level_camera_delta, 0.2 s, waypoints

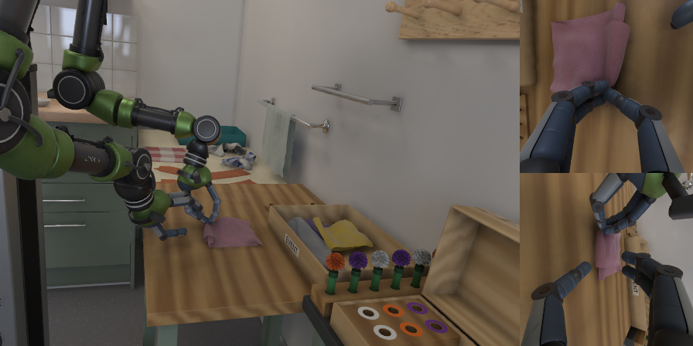R -130 398 907, 63 45 63, 48 -86 14, 43, tips 0 -31 145, 12 30 147, -12 30 147. L -94 434 1008, 40 88 -24, -91 35 -22, 0, tips 0 4 142, 12 -5 144, -12 -7 145. Camera 455, 3 28 96, 99 -10 0

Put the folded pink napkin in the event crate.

R498510514500500500502t500500500i500501500m500498500 L502476500498502492500t500490496i500508497m500510496
